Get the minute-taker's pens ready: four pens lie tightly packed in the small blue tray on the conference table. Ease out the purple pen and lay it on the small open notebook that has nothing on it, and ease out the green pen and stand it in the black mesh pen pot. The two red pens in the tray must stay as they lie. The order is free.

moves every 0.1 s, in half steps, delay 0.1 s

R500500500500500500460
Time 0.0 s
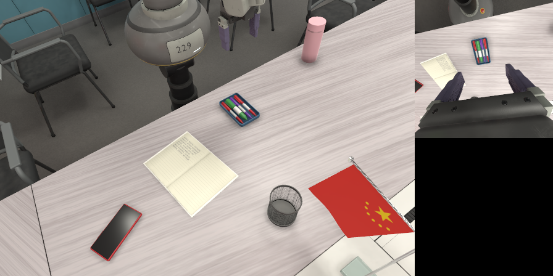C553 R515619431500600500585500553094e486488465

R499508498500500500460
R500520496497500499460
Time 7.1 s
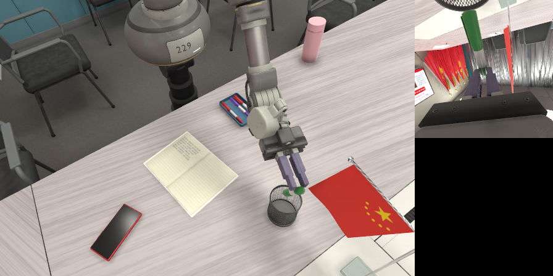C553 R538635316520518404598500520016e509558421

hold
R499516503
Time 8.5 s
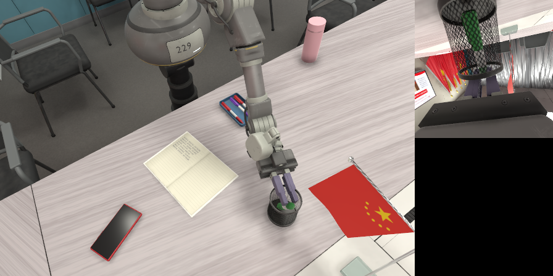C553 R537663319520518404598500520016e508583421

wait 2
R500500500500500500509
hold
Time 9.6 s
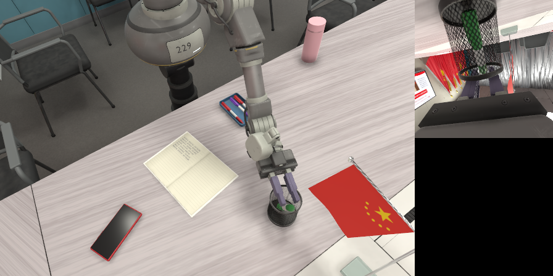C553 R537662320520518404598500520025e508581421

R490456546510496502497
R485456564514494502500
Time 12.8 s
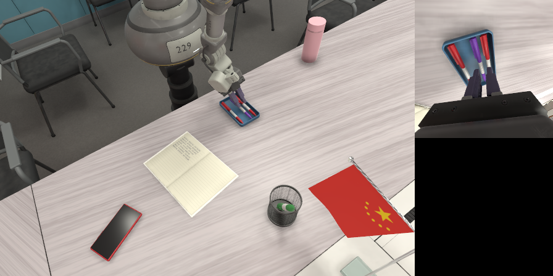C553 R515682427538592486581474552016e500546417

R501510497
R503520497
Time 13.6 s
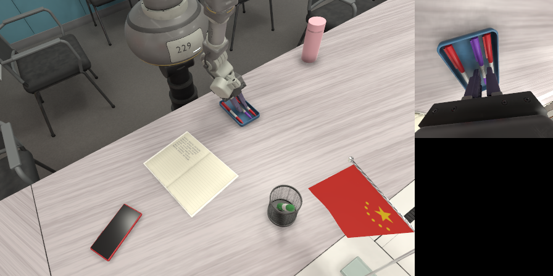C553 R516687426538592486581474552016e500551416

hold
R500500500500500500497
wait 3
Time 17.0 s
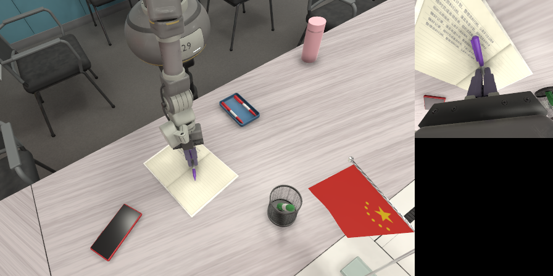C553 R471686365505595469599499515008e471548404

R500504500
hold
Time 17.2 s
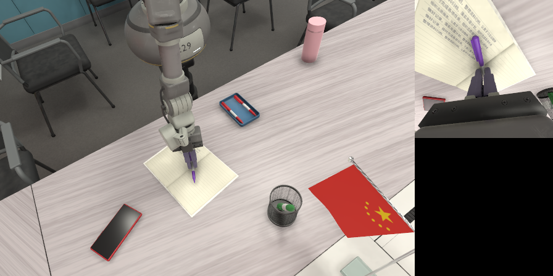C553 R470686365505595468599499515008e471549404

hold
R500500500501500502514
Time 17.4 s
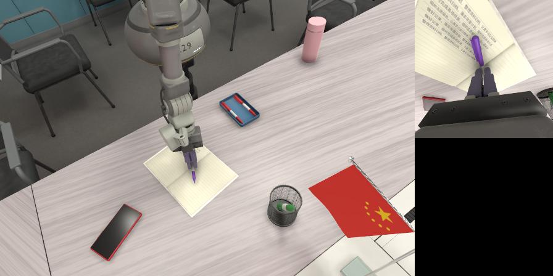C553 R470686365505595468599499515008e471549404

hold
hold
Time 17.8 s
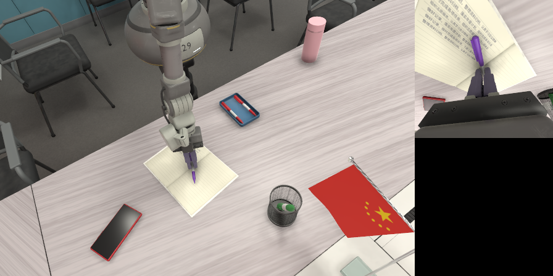C553 R470687365505595469599500515022e471549404

hold
R499494503
R499484507
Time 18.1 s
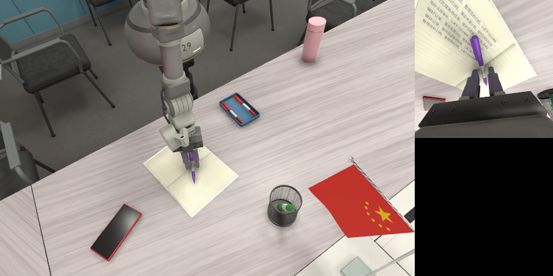C553 R470687365505595469599500515022e471549404

R498462514500500500540
R496436521500500500540
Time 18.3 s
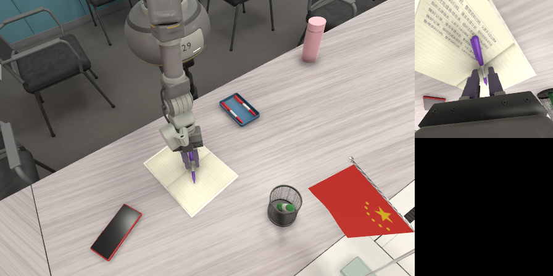C553 R470685365505595468599500515032e471547405

R496412530500500500527
R496396535
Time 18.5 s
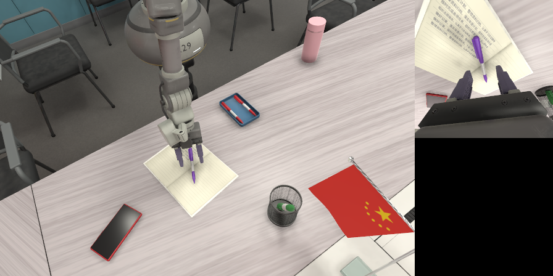C553 R470680367505595468599500515062e471540407

R496400535
R498418529
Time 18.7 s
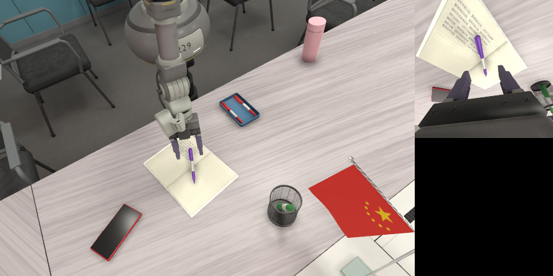C553 R470671370505595468599500515062e471531410

R498446521
hold
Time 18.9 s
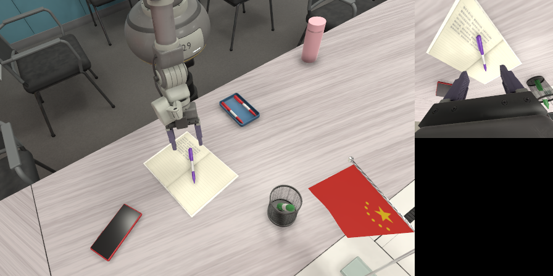C553 R469664373505595468599500515070e470526413

hold
hold
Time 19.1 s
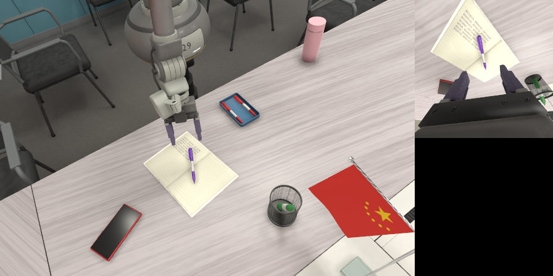C553 R469662373505595468599500515070e470524413

hold
hold
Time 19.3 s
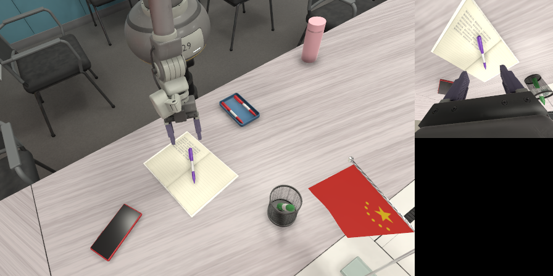C553 R469662373505595468599500515070e470524413

hold
hold
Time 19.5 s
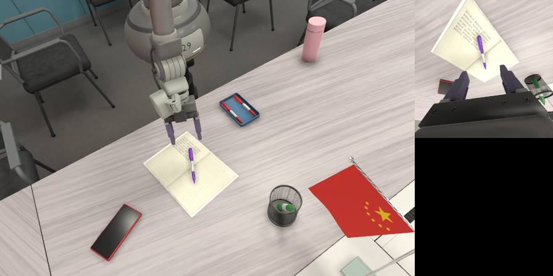C553 R469662373505595468599500515070e470524413

hold
hold
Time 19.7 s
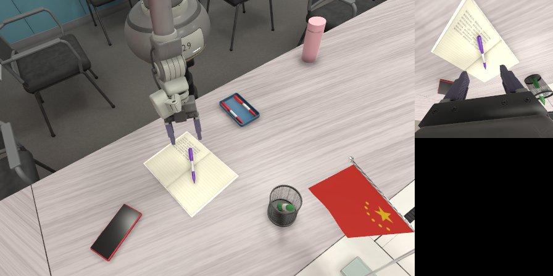C553 R469662373505595468599500515070e470524413

hold
hold
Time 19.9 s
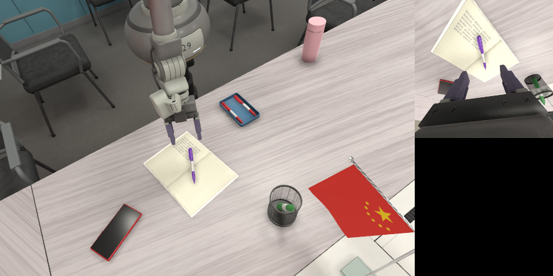C553 R469662373505595468599500515070e470524413

hold
hold
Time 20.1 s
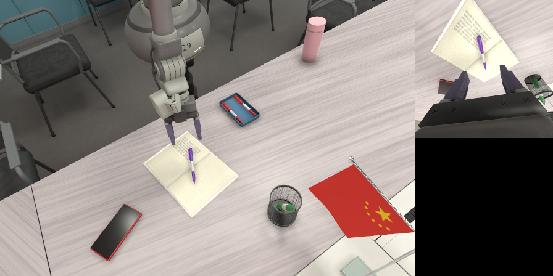C553 R469662373505595468599500515070e470524413

hold
hold
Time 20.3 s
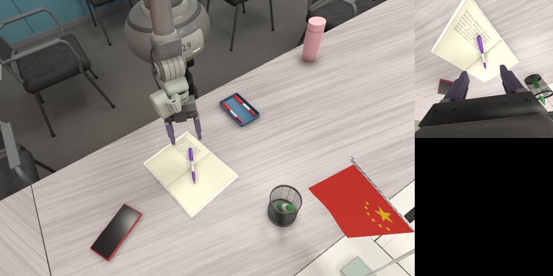C553 R469662373505595468599500515070e470524413

hold
hold
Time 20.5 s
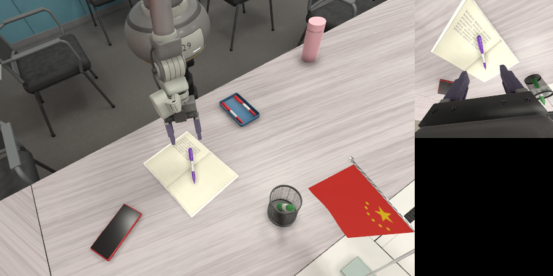C553 R469662373505595468599500515070e470524413

hold
hold
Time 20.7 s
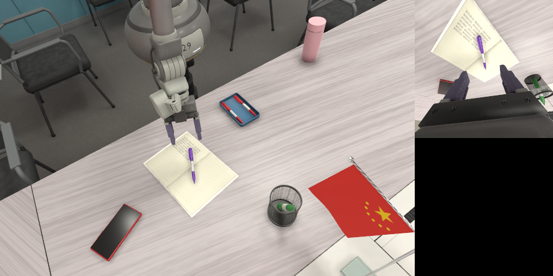C553 R469662373505595468599500515070e470524413

done
